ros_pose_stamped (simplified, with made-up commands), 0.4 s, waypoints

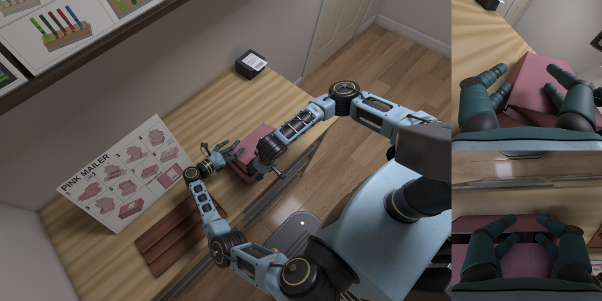R 392 13 885, 8 -1 -100, 2 100 0, 29, tips 19 -23 131, 19 23 131, -19 22 131, -19 -22 131. L 549 24 897, 3 -98 -17, -72 -14 68, 60, tips 18 38 131, 19 -38 131, -19 -36 131, -19 40 131. Base. Camera 177 306 1774, 38 -25 -89, -67 -74 -8
right_pose: {position: {x: 0.3922, y: 0.0129, z: 0.8853}, orientation: {x: 0.012, y: 0.999, z: -0.003, w: 0.041}}
right_gripper: {position: 0.0293}
right_thumb: {thumb_x: 0.0186, thumb_y: -0.0228, thumb_z: 0.1311}
right_index: {index_x: 0.0186, index_y: 0.0227, index_z: 0.1313}
right_middle: {middle_x: -0.0186, middle_y: 0.0224, middle_z: 0.1307}
right_ring: {ring_x: -0.0186, ring_y: -0.0218, ring_z: 0.1310}
left_pose: {position: {x: 0.5490, y: 0.0238, z: 0.8971}, orientation: {x: 0.708, y: -0.290, z: 0.262, w: 0.588}}
left_gripper: {position: 0.0599}
left_thumb: {thumb_x: 0.0183, thumb_y: 0.0383, thumb_z: 0.1309}
left_index: {index_x: 0.0186, index_y: -0.0378, index_z: 0.1311}
left_middle: {middle_x: -0.0186, middle_y: -0.0358, middle_z: 0.1312}
left_ring: {ring_x: -0.0186, ring_y: 0.0396, ring_z: 0.1315}
base: {forward: 0.0000, left: 0.0000, turn_left: 0.000}

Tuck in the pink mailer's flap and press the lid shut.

right_pose: {position: {x: 0.3885, y: 0.0137, z: 0.8866}, orientation: {x: 0.012, y: 0.999, z: -0.002, w: 0.042}}
right_gripper: {position: 0.0296}
right_thumb: {thumb_x: 0.0186, thumb_y: -0.0227, thumb_z: 0.1313}
right_index: {index_x: 0.0186, index_y: 0.0228, index_z: 0.1313}
right_middle: {middle_x: -0.0186, middle_y: 0.0230, middle_z: 0.1313}
right_ring: {ring_x: -0.0186, ring_y: -0.0219, ring_z: 0.1301}
left_pose: {position: {x: 0.5442, y: 0.0235, z: 0.8824}, orientation: {x: 0.701, y: -0.309, z: 0.288, w: 0.574}}
left_gripper: {position: 0.0605}
left_thumb: {thumb_x: 0.0183, thumb_y: 0.0384, thumb_z: 0.1309}
left_index: {index_x: 0.0186, index_y: -0.0380, index_z: 0.1306}
left_middle: {middle_x: -0.0186, middle_y: -0.0322, middle_z: 0.1300}
left_ring: {ring_x: -0.0186, ring_y: 0.0356, ring_z: 0.1315}
base: {forward: 0.0000, left: -0.0001, turn_left: 0.000}
